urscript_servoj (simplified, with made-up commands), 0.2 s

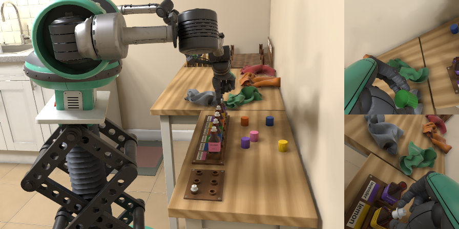R joints 97 11 -111 85 89 -33 9, 470 142 114, -1 1 -100, 37 93 0, 11, tips 15 28 124, 15 65 126, 7 43 74, -10 40 66, -21 39 60. L joints 76 100 -67 135 72 -61 42, 405 330 250, -1 -1 -100, -100 0 1, 22, tips 15 -26 125, 23 -63 126, 7 -64 125, -10 -42 58, -22 -41 52. Torso joints 263. Camera 199 -1050 524, 7 93 -35, 99 -10 -7
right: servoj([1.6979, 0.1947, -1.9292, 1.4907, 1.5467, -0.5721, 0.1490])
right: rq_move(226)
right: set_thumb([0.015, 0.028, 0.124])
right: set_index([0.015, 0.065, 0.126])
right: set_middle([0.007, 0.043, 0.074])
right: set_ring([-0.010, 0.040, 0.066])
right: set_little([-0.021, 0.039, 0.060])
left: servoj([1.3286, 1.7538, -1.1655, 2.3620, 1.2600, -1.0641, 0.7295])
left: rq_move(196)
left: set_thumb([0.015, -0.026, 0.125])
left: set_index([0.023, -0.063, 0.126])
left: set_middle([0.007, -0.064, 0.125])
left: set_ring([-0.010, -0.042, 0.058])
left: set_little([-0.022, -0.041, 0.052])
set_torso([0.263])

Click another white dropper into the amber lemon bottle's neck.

right: servoj([1.6730, 0.1184, -1.8819, 1.3447, 1.7049, -0.7300, 0.0130])
right: rq_move(214)
right: set_thumb([0.015, 0.025, 0.125])
right: set_index([0.015, 0.068, 0.126])
right: set_middle([0.007, 0.043, 0.075])
left: servoj([1.3282, 1.7550, -1.1663, 2.3602, 1.2614, -1.0618, 0.7268])
left: rq_move(236)
left: set_thumb([0.016, -0.035, 0.123])
left: set_index([0.022, -0.057, 0.124])
left: set_middle([0.007, -0.061, 0.124])
left: set_ring([-0.010, -0.042, 0.057])
left: set_little([-0.021, -0.041, 0.053])
